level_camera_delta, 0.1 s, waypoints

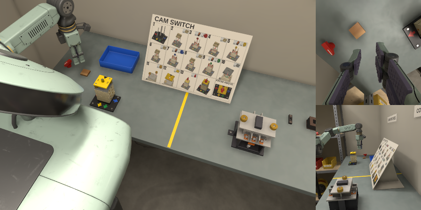R -328 745 799, 0 100 -1, 54 -1 -84, 26. Base. Camera 885, 2 80 59, 100 -2 0

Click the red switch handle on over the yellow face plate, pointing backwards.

R455528535501466501500 B500500500
